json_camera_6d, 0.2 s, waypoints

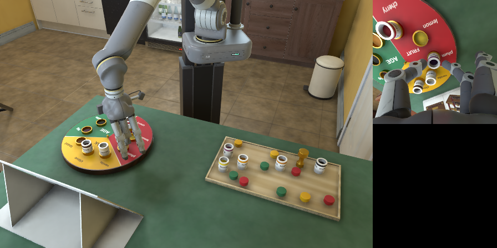R -228 43 1071, 1 80 60, 53 51 -68, 36, tips 0 -31 176, 30 102 174, 0 28 178, -30 95 176. Base. Camera 769, -1 -80 -60
{"arm": {"position": [-0.228, 0.043, 1.071], "rotation": [0.850, -0.321, 0.417, 0.526, 0.510, -0.680], "gripper": 0.036, "thumb": [0.000, -0.031, 0.176], "index": [0.030, 0.102, 0.174], "middle": [0.000, 0.028, 0.178], "ring": [-0.030, 0.095, 0.176]}, "base": [0.000, 0.000, 0.000]}

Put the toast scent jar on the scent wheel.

{"arm": {"position": [-0.191, 0.034, 1.057], "rotation": [0.850, -0.323, 0.416, 0.526, 0.511, -0.680], "gripper": 0.045, "thumb": [0.000, -0.036, 0.176], "index": [0.030, 0.120, 0.161], "middle": [0.000, 0.034, 0.178], "ring": [-0.030, 0.115, 0.165]}, "base": [0.000, 0.000, 0.000]}
